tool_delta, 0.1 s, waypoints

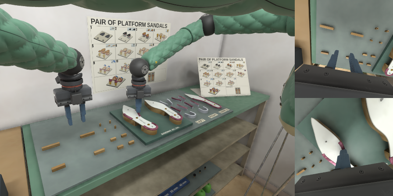R -30 368 755, 0 100 0, 97 0 26, 0. L -241 311 536, 0 100 0, 80 0 60, 34. Camera 441, 2 37 93, 100 -4 0

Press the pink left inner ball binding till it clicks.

R500500500501500500500 L500500500
